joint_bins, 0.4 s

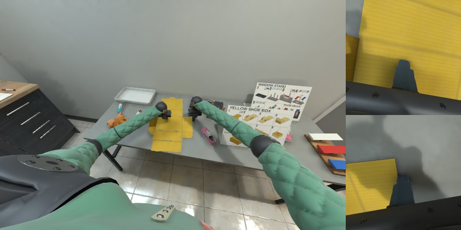R joints 59 7 -75 65 -123 85 31, 860 112 813, 1 -1 -100, 40 -92 1, 0. L joints 23 40 -33 99 -147 77 48, 794 345 818, 39 0 -92, 25 -96 10, 0. Torso joints 815. Base. Head 21 45. Camera 140 33 1577, 66 25 -71, 36 -93 0

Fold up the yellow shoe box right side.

120 145 126 169 85 99 162 0 128 128 128 128 128 128 128 0 129 128 128 128 128 128
